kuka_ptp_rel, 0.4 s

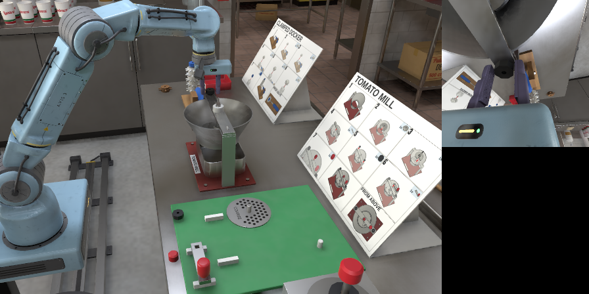R joints -4 28 24 76 -40 93 -83, 574 175 191, 1 -1 -100, -99 11 -1, 33. Torso joints 444. Base. Camera 381 -883 660, 19 83 -53, 98 -22 0

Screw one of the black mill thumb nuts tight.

PTP_REL {A1 5.77, A2 1.12, A3 7.70, A4 0.07, A5 -4.26, A6 0.82, A7 -42.16}
